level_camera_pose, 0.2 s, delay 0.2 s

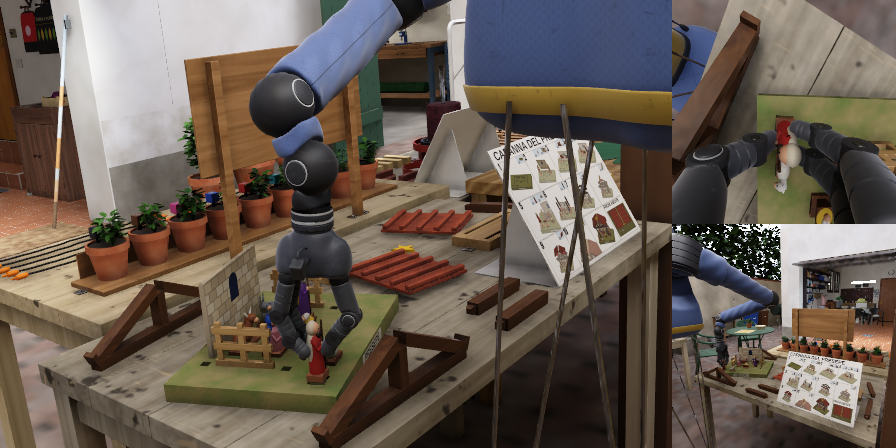R -69 463 1037, -6 100 2, -95 -6 32, 8, tips 0 -17 176, 15 15 178, -15 13 178. Base. Camera 554, -2 26 96, 100 9 0
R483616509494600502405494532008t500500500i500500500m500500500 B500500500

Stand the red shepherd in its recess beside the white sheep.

R483618509494600502405494531000t500514494i500490496m500490496
